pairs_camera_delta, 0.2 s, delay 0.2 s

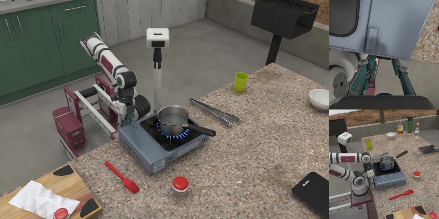R -194 83 1353, -13 85 50, -61 33 -72, 37. Camera 1719, 2 -78 -62

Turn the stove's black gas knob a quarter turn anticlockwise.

position x=+0 y=-1 z=+1 rotation rx=-2.2 ry=-2.0 rz=+2.0 grip=-9
